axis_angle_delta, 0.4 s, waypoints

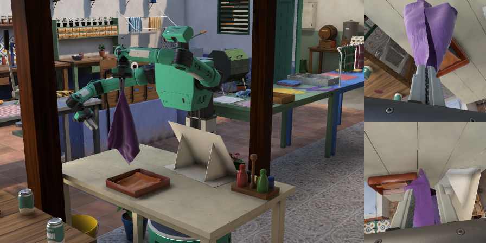R 610 -221 205, -12 73 -67, -99 -15 1, 30. L 574 -9 442, 25 18 -95, -61 79 -1, 2. Base. Camera 2298 1907 887, -74 -63 -24, -65 76 -1

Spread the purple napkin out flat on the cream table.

right position: 0.0 0.0 0.0; rotation: -0.88 -0.46 0.10 0.1
left position: 0.0 -0.4 0.0; rotation: -0.08 0.15 0.98 14.2; gripper: 0.0
